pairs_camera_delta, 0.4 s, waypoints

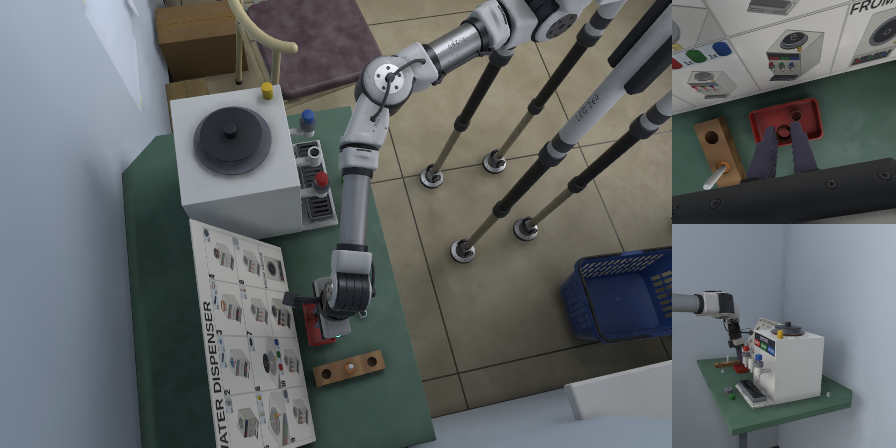R -34 196 1052, -25 37 90, -19 -93 33, 17. Base. Camera 1121, 5 -35 -94

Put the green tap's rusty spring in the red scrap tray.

position x=+6 y=-11 z=+19 grip=-7 | base forward=+0 left=+0 turn_left=+0.0
